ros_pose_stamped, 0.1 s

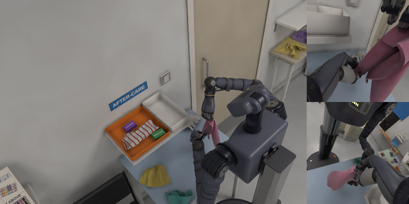R 385 -95 412, 0 0 -100, -61 79 0, 1, tips 18 40 123, 21 57 125, 4 56 124, -12 52 122, -27 55 110. L 411 -51 244, 0 -70 -71, -100 0 0, 1, tips 16 -42 123, 21 -58 125, 4 -58 124, -12 -53 121, -28 -55 109. Base. Camera -385 778 1763, 60 -37 -71, -63 -77 -13
right_pose: {position: {x: 0.3848, y: -0.0947, z: 0.4116}, orientation: {x: 0.324, y: -0.946, z: 0.001, w: 0.001}}
right_gripper: {position: 0.0014}
right_thumb: {thumb_x: 0.0176, thumb_y: 0.0402, thumb_z: 0.1230}
right_index: {index_x: 0.0209, index_y: 0.0575, index_z: 0.1252}
right_middle: {middle_x: 0.0043, middle_y: 0.0557, middle_z: 0.1241}
right_ring: {ring_x: -0.0124, ring_y: 0.0521, ring_z: 0.1219}
right_little: {little_x: -0.0274, little_y: 0.0548, little_z: 0.1095}
left_pose: {position: {x: 0.4113, y: -0.0509, z: 0.2442}, orientation: {x: 0.653, y: -0.655, z: 0.269, w: 0.270}}
left_gripper: {position: 0.0010}
left_thumb: {thumb_x: 0.0158, thumb_y: -0.0417, thumb_z: 0.1228}
left_index: {index_x: 0.0214, index_y: -0.0576, index_z: 0.1247}
left_middle: {middle_x: 0.0043, middle_y: -0.0577, middle_z: 0.1242}
left_ring: {ring_x: -0.0123, ring_y: -0.0534, ring_z: 0.1215}
left_little: {little_x: -0.0276, little_y: -0.0555, little_z: 0.1093}
base: {forward: 0.0000, left: 0.0000, turn_left: 0.000}

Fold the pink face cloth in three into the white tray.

right_pose: {position: {x: 0.3840, y: -0.0954, z: 0.4130}, orientation: {x: 0.328, y: -0.945, z: -0.003, w: -0.012}}
right_gripper: {position: 0.0000}
right_thumb: {thumb_x: 0.0165, thumb_y: 0.0467, thumb_z: 0.1207}
right_index: {index_x: 0.0202, index_y: 0.0517, index_z: 0.1231}
right_middle: {middle_x: 0.0037, middle_y: 0.0557, middle_z: 0.1244}
right_little: {little_x: -0.0274, little_y: 0.0556, little_z: 0.1095}
left_pose: {position: {x: 0.4114, y: -0.0430, z: 0.2495}, orientation: {x: 0.649, y: -0.660, z: 0.265, w: 0.270}}
left_gripper: {position: 0.0001}
left_thumb: {thumb_x: 0.0161, thumb_y: -0.0474, thumb_z: 0.1207}
left_index: {index_x: 0.0210, index_y: -0.0533, index_z: 0.1233}
left_middle: {middle_x: 0.0043, middle_y: -0.0570, middle_z: 0.1241}
left_ring: {ring_x: -0.0124, ring_y: -0.0534, ring_z: 0.1215}
left_little: {little_x: -0.0276, little_y: -0.0562, little_z: 0.1092}
base: {forward: 0.0001, left: 0.0000, turn_left: 0.000}
